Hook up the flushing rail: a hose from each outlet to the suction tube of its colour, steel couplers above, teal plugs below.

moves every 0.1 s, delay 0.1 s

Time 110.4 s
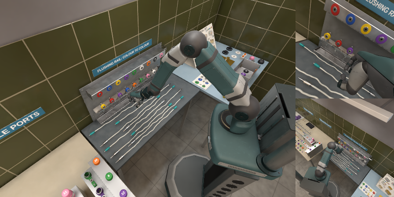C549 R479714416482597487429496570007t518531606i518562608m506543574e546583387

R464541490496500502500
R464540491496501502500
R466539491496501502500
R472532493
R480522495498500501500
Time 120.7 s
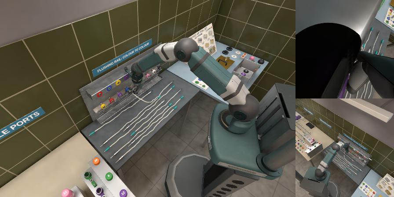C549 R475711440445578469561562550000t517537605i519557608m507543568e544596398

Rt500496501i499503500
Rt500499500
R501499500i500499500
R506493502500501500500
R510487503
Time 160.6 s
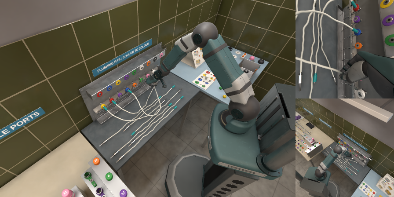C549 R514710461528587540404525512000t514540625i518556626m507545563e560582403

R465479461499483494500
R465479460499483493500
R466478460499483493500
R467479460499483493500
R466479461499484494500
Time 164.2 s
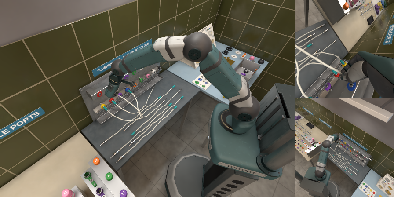C549 R457677409509582556429545445000t513540625i516556626m507545563e545578373

R497499503
R497499502
Rt504514495i503485494
Rt504517494i503483493
Rt504519493i503481492
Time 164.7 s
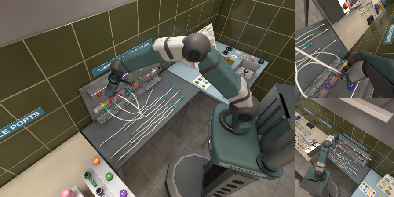C549 R457676409509582556429545445000t513540625i517556626m507545563e545579374

R498500502t504520492i503478491
Rt504522491i504477490
Rt504523491i504476490
hold
Ri502476489
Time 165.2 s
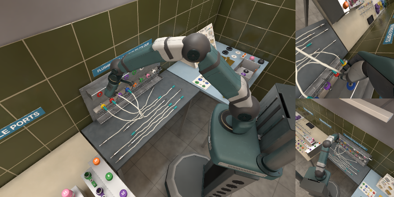C549 R457677409509582556429545445000t514540625i518556626m507545563e545579374

hold
hold
R501500499
R503500497
R505500495
R505499495500499500500t503517494i502482493
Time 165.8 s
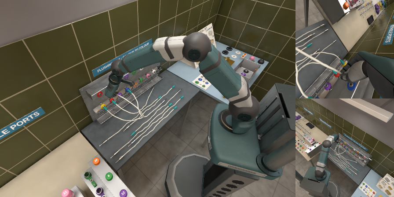C549 R457677409509583556429545445000t514540625i517556626m507545563e545578373

R504500497t502512496i501487495
hold
hold
hold
hold
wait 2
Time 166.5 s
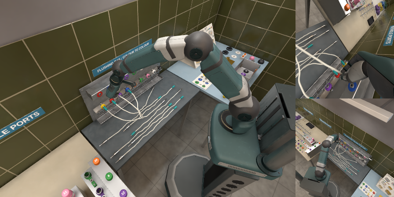C549 R459677408508582556430545445000t513540625i516556626m507545563e546577373

hold
R498500501500502502500
R497501503499504503500
R497501504499504502500
R497501503
R496500503
R496499503
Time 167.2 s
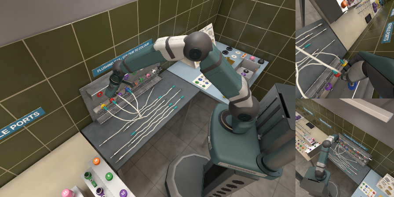C549 R457677409509583555426542448000t513540625i516556626m507545563e546578373

R497499503
Rt503514495i502485494
Rt503516494i502483493
Rt504519493i503481492
R498499502t504522492i504478491
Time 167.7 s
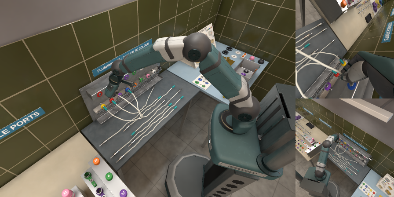C549 R457677409509583555426543448000t513540625i516556626m507545563e545579374

R500499500t505523491i505476490
R502500498
R504500496
R505500495500499500500t504520492i504479491
R504499496t504514495i503485494
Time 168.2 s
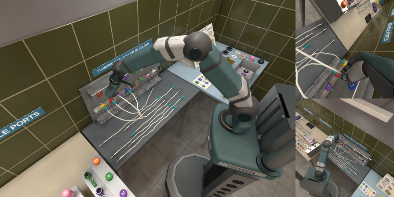C549 R458677409509583555426542448000t513540625i516556626m507545563e546577373

Rt503512496i502487495
R500500500
hold
Ri502487496
hold
hold
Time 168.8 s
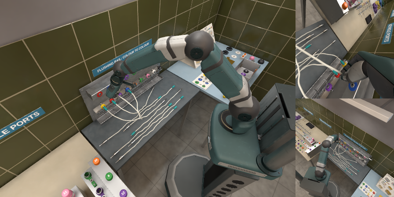C549 R459677408508583555427542447000t513540625i516556626m507545563e547577373

hold
hold
hold
hold
hold
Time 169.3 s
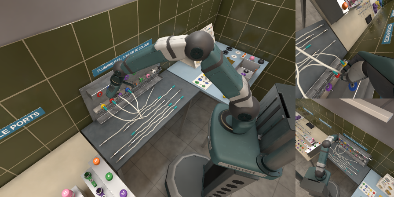C549 R459677408508583555427542447000t513539625i516556626m507545563e547577373

hold
R498499501500499499500
R497499503500498498500
R496500503500498498500
R497500503
R497500504500500500500
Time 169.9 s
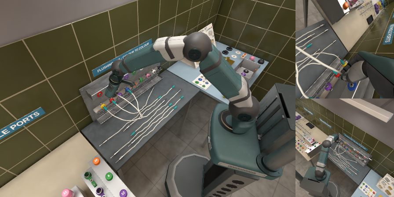C549 R457677409509583556429544446000t513539625i516556626m507545563e545578373

R497500504
R497500503
R497499502t503515495i502485495
Rt504517494i503483494
Rt504520493i503482492
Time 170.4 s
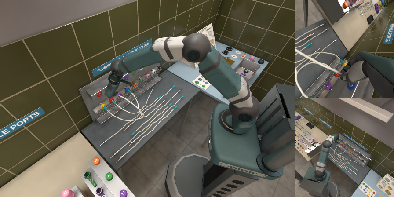C549 R457677409509583556429545446000t513539625i516555626m507545563e545579374

R498500502t504523491i504479490
R500500500t504525490i504477489
R502500498
R504500496
R506500494t503518494i502482493
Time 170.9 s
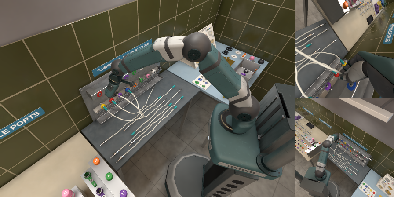C549 R457677409509583556429544446000t514540625i518556626m507545563e545578374

Rt502513496i500487495
hold
hold
hold
hold
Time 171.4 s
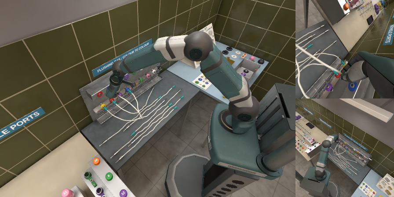C549 R459677408509583555429544446000t513540625i516556626m507545563e546577373

hold
hold
hold
hold
R500500501500501502500
R499501502500503504500
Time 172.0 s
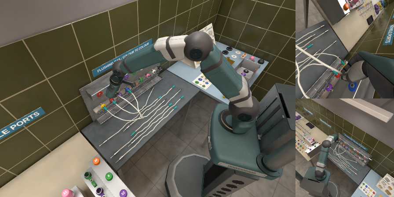C549 R459677408509583555428544446000t513540625i516556626m507545563e546577373

R500502502500504505500
R499501503500504504500
R498501503
R497500503500501501500
R497500503
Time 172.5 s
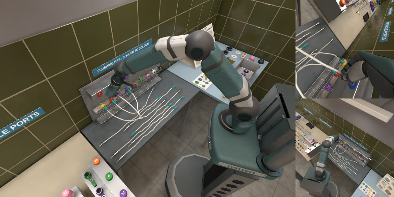C549 R458678409507583555423539450000t513540625i516556626m507545563e547577373

R497499503
R497500502
hold
R500500500
hold
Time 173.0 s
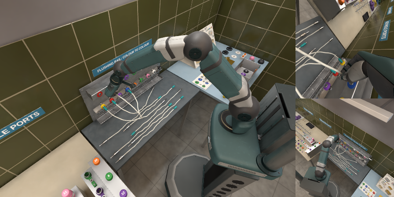C549 R457678410507583555423539450000t513540625i516556626m507545563e546578374

hold
hold
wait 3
R500499500
R499498500
R499497500
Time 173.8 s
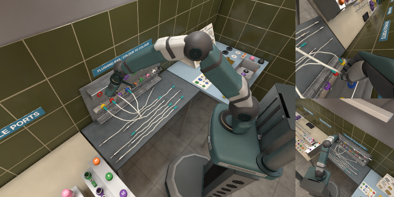C549 R457677410507583555423539450000t513540625i516556626m507545563e546577374

R499498500
R498498500
R495499503
R493499507500501500500
R492499509
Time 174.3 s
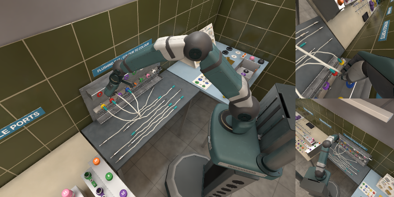C549 R456676410507583555423539450000t513540625i516556626m507545563e546578374

R491499510t503513496i502485495
R490500511500501500500t504516495i503483494
R489499511t504518494i504481493
R488499513t504520492i504480492
R487501513500501501500t502523491i501478490
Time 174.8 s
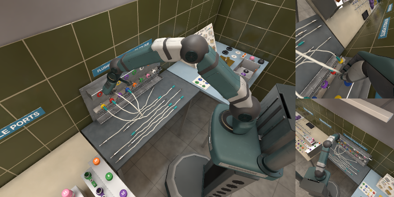C549 R453676413509583554423540451000t515539625i519555627m507545563e543582376

R489500511t502525490i501476489
R493499508501500502500t504522491i504479491
Rt504520492i504481492
Rt503515495i502486495m500499501
Rt502510497i501491497m500499503
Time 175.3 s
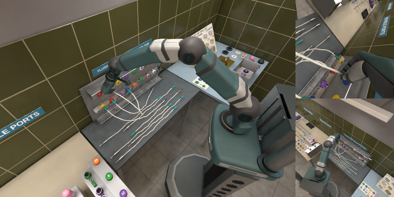C549 R451677414509583554422540451000t513539625i516555626m507545563e542583376

R494498508m500499504
R496499506
R499499503t502511497i501490497m500499503
R501499500
R503499498500499501500t503512496i502489496m500500501
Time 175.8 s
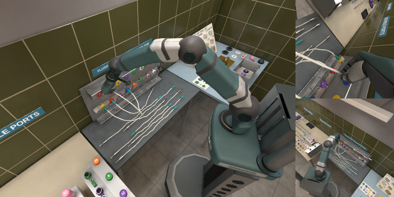C549 R451677414508583554422539452000t513539625i516555626m507544568e542583376

Rt503514496i502488496
R502499498t503510497i501490496
Rt503510497
Rt503509497
Ri502489497m500500501
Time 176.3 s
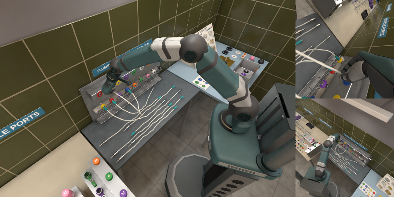C549 R452676414507583555422539451000t512540625i516557627m507544568e543581376

hold
Rt503505499i501493498m500500502
Rt503497499i500501498m500500504
R501500499t503492500i499505499m500500505
R501500500t503492500i499506499
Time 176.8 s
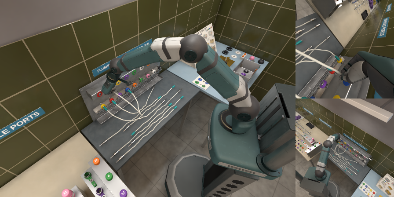C549 R452676414507583555422539451000t513538624i516556626m507544572e543581375

Rt501493500i499506500
Rt501497500i500503500
Rt500499500i500501500
R500498499
R500492494500499500500
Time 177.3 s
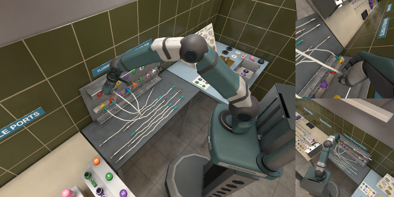C549 R452676414507583555422539451008t515531624i516562625m507544574e543581375

R501486490
R504483490
R508485494499502502500
R518492507500506504500
R529500520500509505500
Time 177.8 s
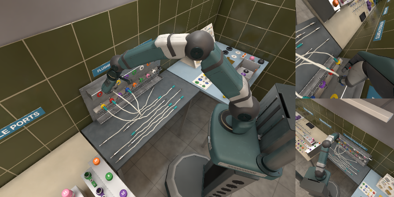C549 R454670410506584554421537452007t515531625i516562625m507544574e547577373

R536509530500512507500
R538517535500513508500
R539522536500514507500
R538525537501514507500
R537527537501513507500
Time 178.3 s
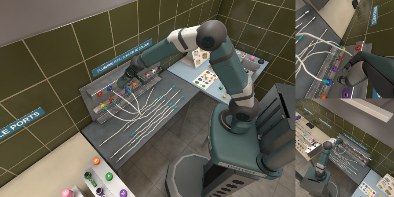C549 R473677426508585553408526472007t515531625i516562625m507544574e556570378

R536529537501513506500
R535531536501513506500
R535532536501514507500
R534533535501514507500
R533534535501513506500
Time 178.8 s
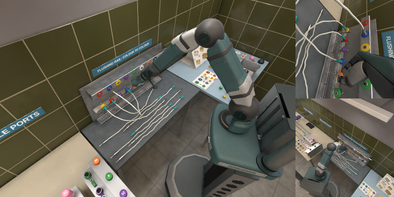C549 R491693445510585552401514496007t515531625i516562625m507544574e558573388

R531535535501513505500
R530536535501513506500
R529537535500513506500
R528538535500513505500
R525538535499513505500
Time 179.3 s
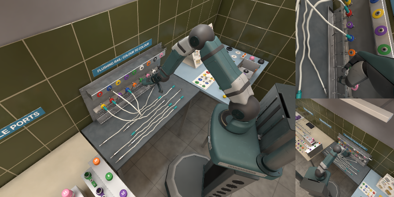C549 R507712463513586549402504520007t515531625i516562625m507544574e557585403

R522538536498513505500
R516536538497513505500
R508532537495512504500
R499521531494509502500
R492511523494506501500
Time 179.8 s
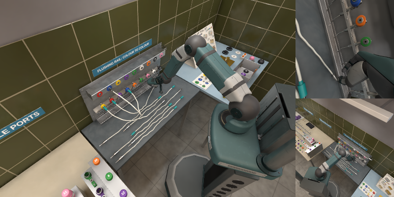C549 R515731481517590539409499542007t515531625i516562625m507544574e558603417

R493503513
R497500505499501500500
hold
hold
R499507509
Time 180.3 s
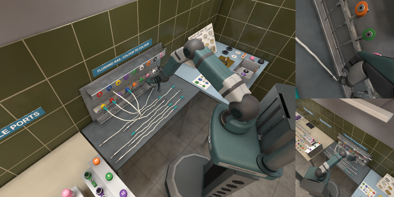C549 R513734485517592536411499545007t515531625i516562625m507544574e558609420

R500517513498501499500
R502523511
R502520505499501499500
R500512503
R501505501
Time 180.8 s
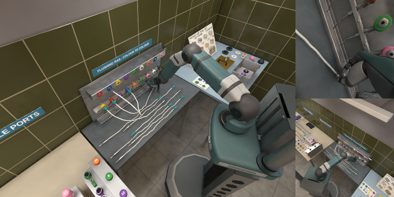C549 R514742489518592535411500546005t515531625i516558624m507544574e558617422

R505502499i499506502
R508501496i499507502
R504501492i499506502
R498500490499499500500i499502500
R497503492i500499500
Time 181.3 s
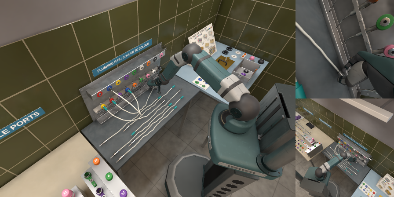C549 R515743487519592535411501546009t515531625i515564626m507544574e558617422

R498505498i500498499
R499506500
R500506499
hold
hold
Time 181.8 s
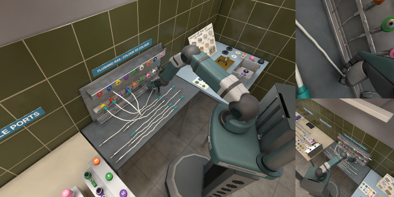C549 R514745485519592534411501545007t515531624i515562625m507544574e557618422

hold
R500500500t500505500i500496501
hold
R500500500t500505500i501495500
Rt500505500i501492499
Rt500505500i501492499
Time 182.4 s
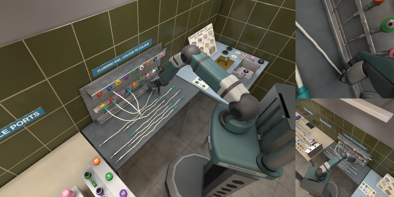C549 R514745485519592534411501545000t515536625i516558626m507544574e557618422

Rt500501500i500495500
Rt501510497i502489497m500500499
R500499501t502519493i504481492m500500497
R500496501t502522492i504479491
R500493500t502523491i501478490m500500497
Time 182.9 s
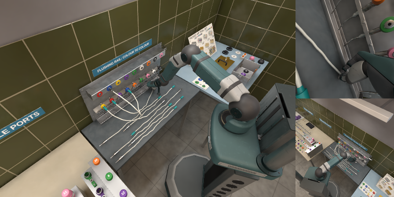C549 R514744486519592534411501545000t517537625i523553626m507544572e557618422

R500486500t500524491m500500497
R500479501t502518494i501483493m500500497
R500478501t503514496i503486495m500500497
R500483500m500500497
R500490500t503514495m500500497
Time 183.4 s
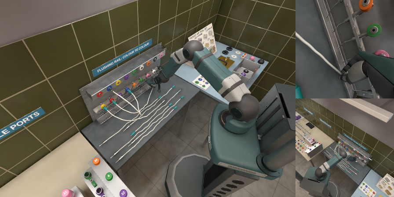C549 R514736486519592534411501545000t514538625i517555626m507544568e558611421

Rm500500497
hold
Rm500501498
hold
Rt501513496i500488495m500501498
R500499498501499500500
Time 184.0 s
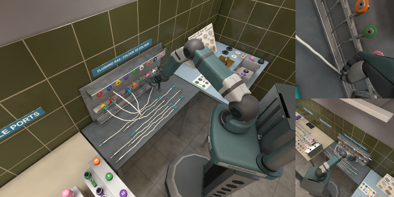C549 R514734486519592534411501545000t515537625i518554626m507545563e558609420

R503493488502497499500
R506485475503494497500i502487496
R507476463503491496500
R507471455503489495500t503513496i502486495
R504468452503489495500t503516495i502484494
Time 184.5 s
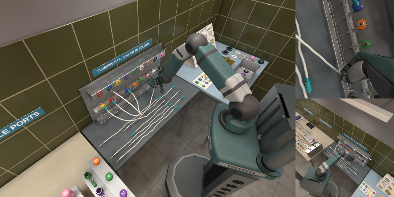C549 R517727474519590540407503536000t514537625i517554626m507545562e559600416

R501467452502488496500t503519493i503483493
R498467452502488495500t504521493i504480492
R496467452502487495500t503523492i503478491
R493467451501486495500t503524490i503476489
R490467452501486495500t504525490
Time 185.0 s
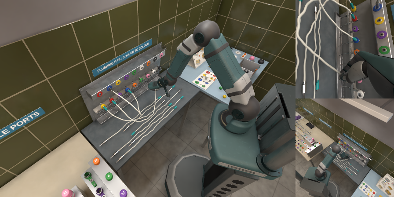C549 R517709449516586549402510514000t514538625i517554626m507545562e561580401

R487468452501485495500
R485468453501485495500
R482468453501484495500
R479468454501483495500
R475470455500483495500
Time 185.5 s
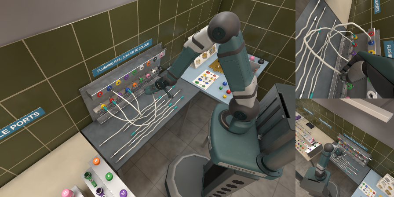C549 R510693425508583554403518487000t514538625i517554626m507545562e566565382

R472471456500483494500
R468472457500482494500
R464474459501482494500
R459477462500483493500
R454481465500484492500
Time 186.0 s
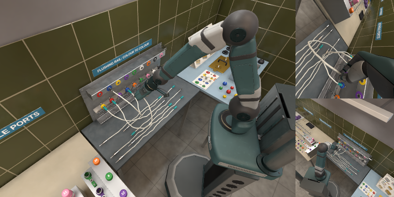C549 R494678404500582557414529458000t514538625i517554626m507545562e571559368

R450485470500486492500
R446490476500487491500
R444496484500489490500
R442502491499492490500
R442507500498496488500
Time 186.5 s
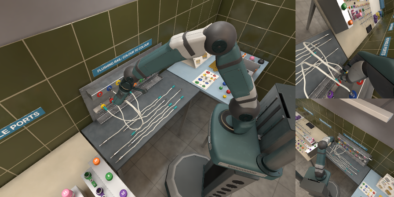C549 R467673392501582557432542440000t514538625i517554626m507545562e558566365

R446510507497498487500
R460508511498500489500
R476503511498501493500
R490499507
hold
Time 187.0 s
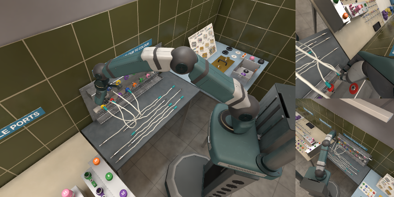C549 R447676396516583554442552437000t514538625i517554626m507545562e535589369

Rt503522492i503478491
Rt502516495i502484494
Rt502513496i502487496
hold
Ri501486495
